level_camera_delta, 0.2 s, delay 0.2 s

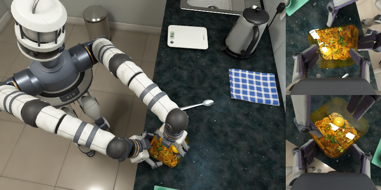R 48 829 239, 55 81 20, 35 0 -94, 100. L 107 799 251, 2 100 -1, -80 2 60, 96. Camera 1766, 0 86 51, 100 0 0

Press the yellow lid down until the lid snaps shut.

R504501501501499500499 L497518497501501503495
